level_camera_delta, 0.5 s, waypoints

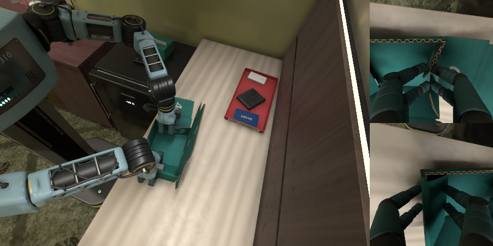R -87 633 206, 3 98 17, 24 -17 95, 37, tips 19 -24 130, 19 29 130, -19 31 130, -19 -24 130. L -29 631 370, 9 99 -9, 27 6 96, 0, tips 19 0 127, 19 -15 129, -19 -8 126, -19 6 125. Base. Camera 1534, 4 84 54, 100 -4 0

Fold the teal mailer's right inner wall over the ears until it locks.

R500508495481500504491t500504499i500496499m500494500r500506499 L502510503501500501500t503489494i500517493m500514493r500489494 B500500500
